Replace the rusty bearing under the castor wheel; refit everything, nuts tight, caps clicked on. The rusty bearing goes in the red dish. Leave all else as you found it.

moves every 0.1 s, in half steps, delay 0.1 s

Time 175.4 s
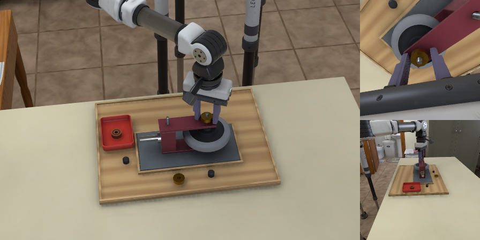C547 R513778512500600500402500522037e448723575

R502500500500376500500e499526494
R500500500500376500500
R500500500500376500500
R500500500498376500500
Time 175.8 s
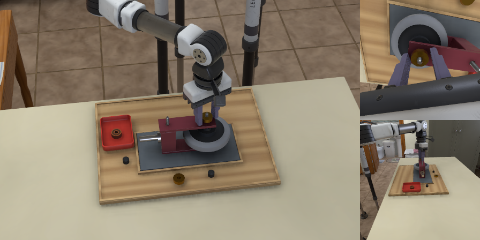C547 R513778512501600501420501441037e447728574

R500500500498376500500
R500500500500374502500
R500500500500374502500
R502500500500376500500
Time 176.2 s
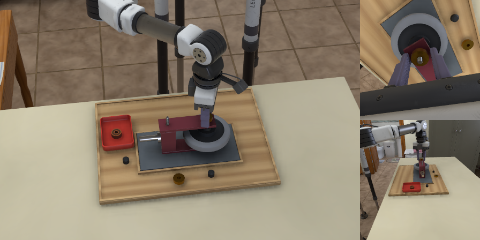C547 R513778512500600500492500400037e447731574

R500500500500376500500e498522499
R500500500500376502500
R500502500500384502463
R500500500500424500500
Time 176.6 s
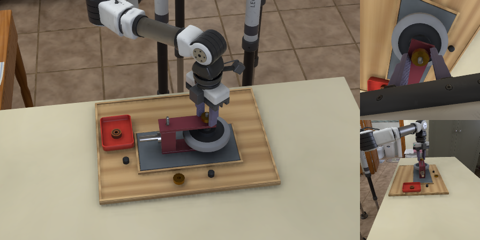C547 R513778512501600500571500429037e447734573

R498500500500468500500
hold
R500500500
hold
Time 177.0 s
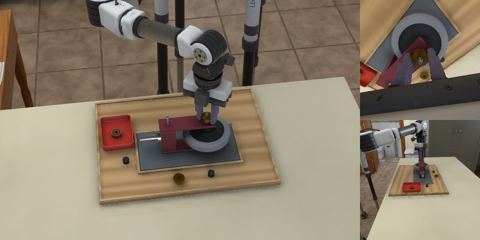C547 R513778512501600500590500457027e447735573

hold
hold
R500500500500548500500
R498500500500594500500
R498500500500622500500
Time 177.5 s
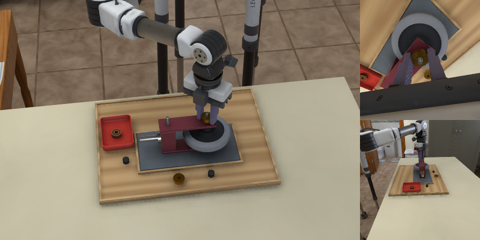C547 R513778512501600500580500440027e447735573

R498500500500624500500
R500500500500624500500
R498500500500624500500e499492502
R498500500500624498500
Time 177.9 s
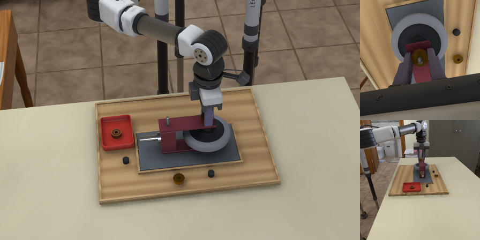C547 R513778512500600500508500400027e447731573

R498500500500626498500
R498500500500626498500
R498500500500624500500
R498500500500624500500
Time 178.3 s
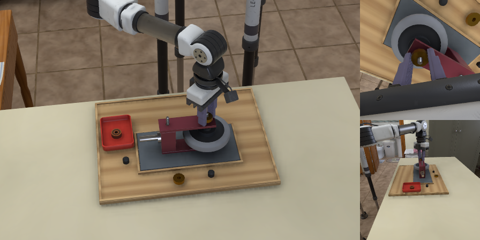C547 R513778512500600500429500429027e447729574

R498500500500624498500
R498500500500624500500
R498500500500624500500
R498500500500626498500
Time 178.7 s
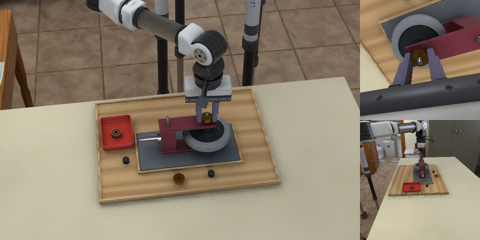C547 R513778512500600500400500506027e448725574

R498500500500626498500
R498500500500624498500
R498500500500624500500e503480505
R498500500500624500500
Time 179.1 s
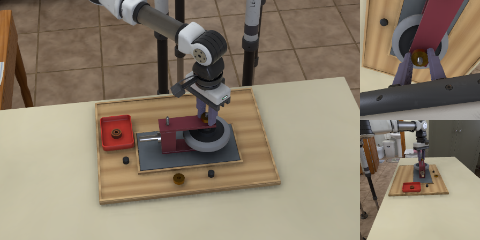C547 R514778512500600500440500580027e448719575

R498500500500624498500
R498500500500624500500
R498500500500618500510
R498500500500578500500
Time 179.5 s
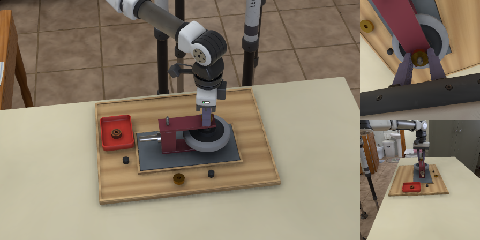C547 R514778512500600501520499598027e450715576

hold
R498500500500506500500
hold
R500500500
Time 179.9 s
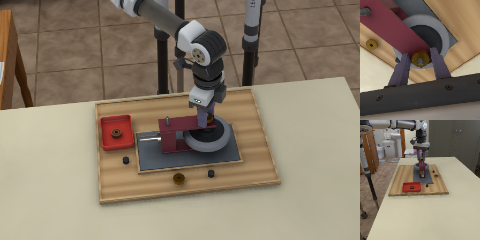C547 R513778512501600500544499590037e450712577

R500500500500490500500
R500500500500452500500
R500500500500408500500
R502500500500382500500
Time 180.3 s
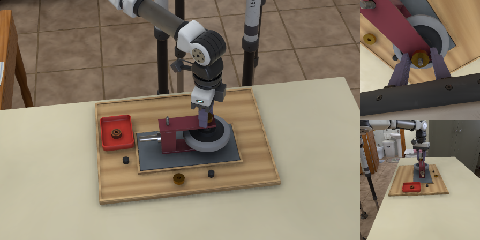C547 R513778512501600500524499597037e450712577

R500500500500376500500
R502500500498376500500e492534494
R500502500499376502500
R502502500500376502500
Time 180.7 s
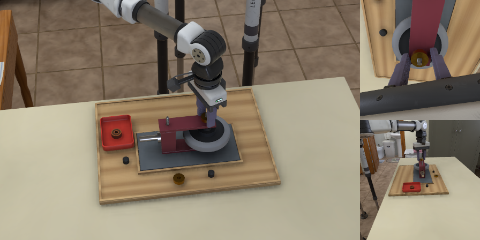C547 R513778512501600500443500582037e448718576

R500500500500376502500
R500500500500376500500
R500500500500376500500
R500500500500376500500
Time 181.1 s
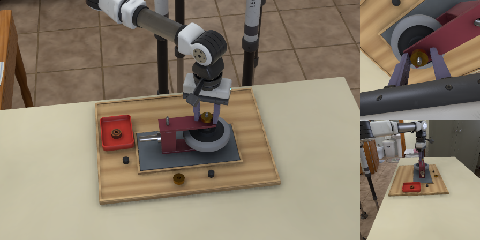C547 R513778512500600500401500511037e448723575

R500500500500376500500
R500500500500374500500e499526494
R502500500500374500500
R500500500500376502500
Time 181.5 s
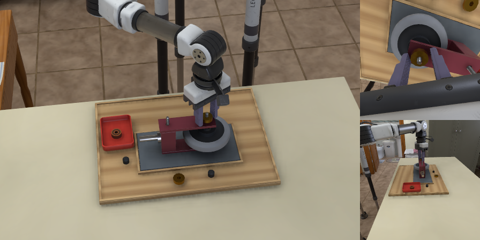C547 R513778512501600500427501432037e447728574

R500500500500376502500
R500500500500376500500
R500500500500376500500
R500500500500376500500
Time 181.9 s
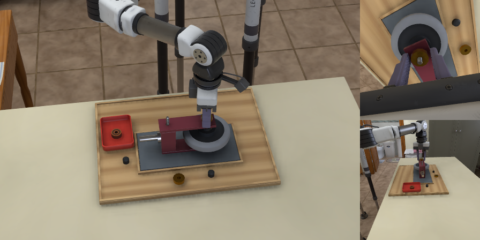C547 R513778512501600500503500400037e447731573

R500500500500376500500
R500500500500376500500e501522496
R500500500500384500463
R500500500500422500500
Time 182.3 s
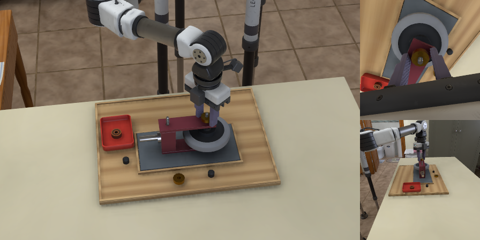C547 R513778512501600500577500437037e447734573

hold
hold
hold
hold
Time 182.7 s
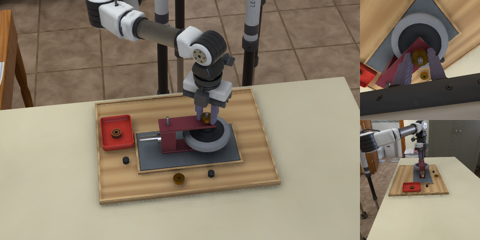C547 R513778512501600500590499457027e447736572

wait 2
R500500500500544500500
R500500500500590500500
R498500500500616500500
R498500500500618500500
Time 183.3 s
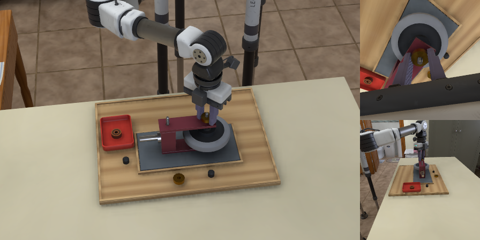C547 R513778512501600500574500433027e447735573

R498500500500618500500
R500500500500618500500
R500500500500618500500
R500500500500618500500
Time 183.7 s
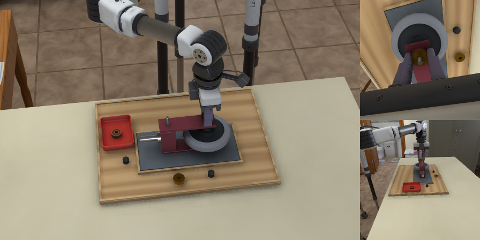C547 R513778512500600500503500400027e447732573

R498500500500618500500
R498500500500618498500e499488504
R498500500500618498500
R498500500500618498500
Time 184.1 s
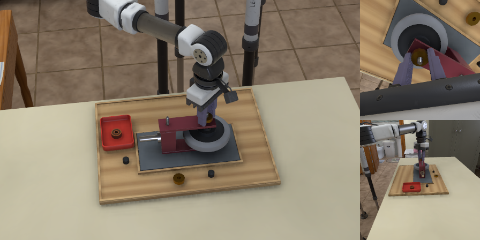C547 R513778512500600500429500429027e447728574

R498500500500618500500
R498500500500618500500
R498500500500618500500
R498500500500618500500e501484504
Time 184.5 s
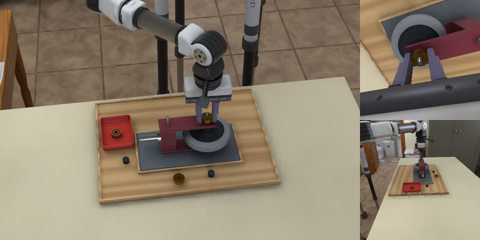C547 R513778512500600500400500503027e448724575

R498500500500618498500
R498500500500618498500
R498498500500608500500
R498498500500598500500
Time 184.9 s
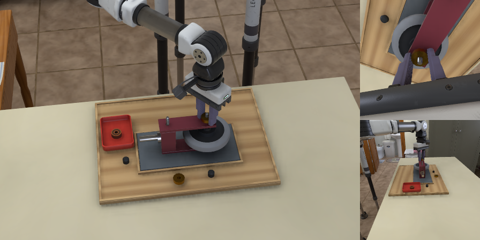C547 R514778512500600500433500574027e448720575

R496498501500582500500
R496498501500568500500
R498498500500542500500
R500498502500520500500
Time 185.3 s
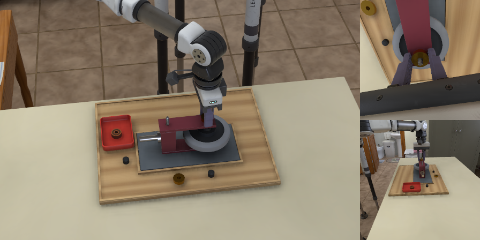C547 R513778512500600500483500599029e449716576

hold
hold
R500500500500500500511
hold
hold
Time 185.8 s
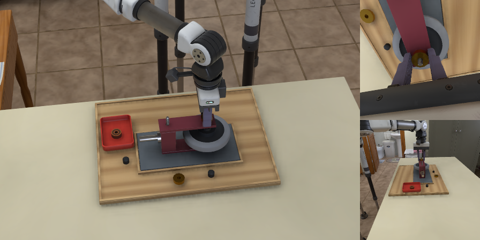C547 R513778512500600500491500600029e449716576

hold
hold
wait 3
R500480500
R500462498500496500500
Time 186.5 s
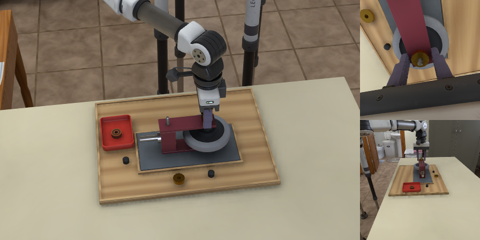C547 R513778512500600500491500600040e449716576

R490454486500474500500
R480464470500444500500
R466484442500414500500
R455506422500396500500
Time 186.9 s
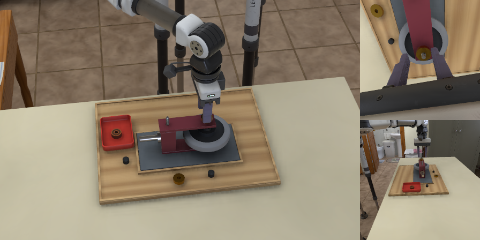C547 R511771510500600500474500596040e450714576

R446532414500386502500
R446552414499382502500
R453572423499382502500
R460586438498382500500
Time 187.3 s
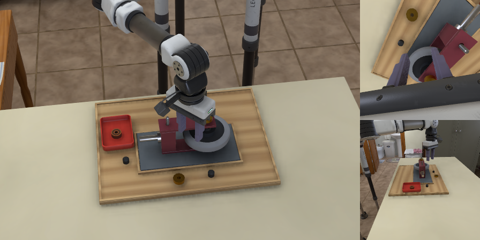C547 R502776494501600501415500552040e453723570

R473588457498382500500
R483582473499386502500
R493560487499400502500
R497540495500420502500
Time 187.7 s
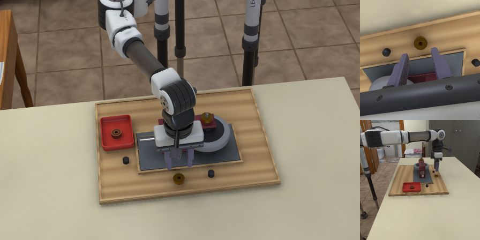C547 R496792484501600501403501475040e456734565

R498518499500452500500
hold
hold
hold
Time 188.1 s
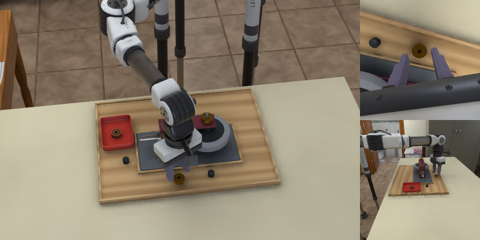C547 R495798483500600501419501441040e456737565

R500516500
R502532500
R502536501
R502526500
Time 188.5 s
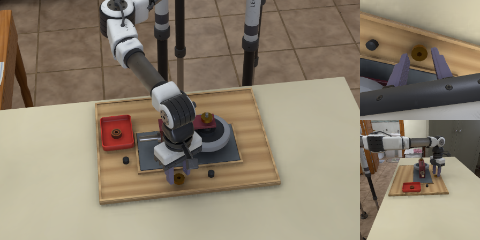C547 R496801483500600500419501441040e456738565

R500514500
hold
hold
R500500500500500500460
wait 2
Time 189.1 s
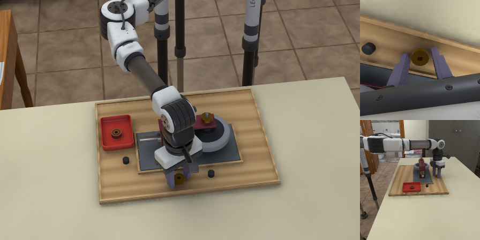C547 R496804483500600500419501441040e456740564

hold
hold
hold
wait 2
R500484500
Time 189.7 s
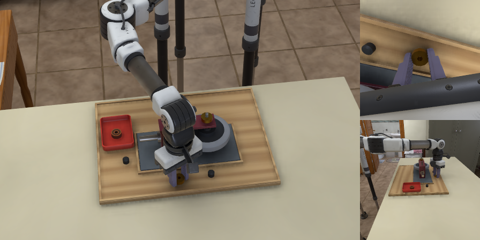C547 R496804483500600500419501441027e456740564

R498466500500496500500
R499446504500472500500e495484505
R498434509500442500500e494474508
R496424519500410500500e487468513
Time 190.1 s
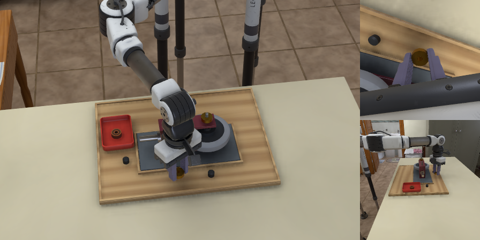C547 R496797484500600500427500432027e456738565

R492418529500390500500
R488418538500380500500
R486420544502380501500
R487426550502380501500
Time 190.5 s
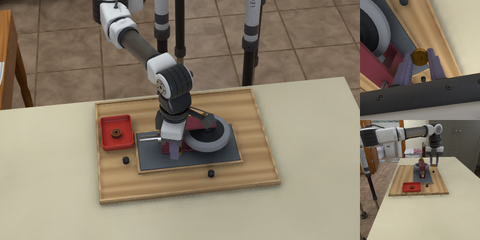C547 R494781490501600499493500400027e452731569

R488430554502378501500
R485436557500378500500
R485442557502378500500e471464544
R485454551502380501500e476470539
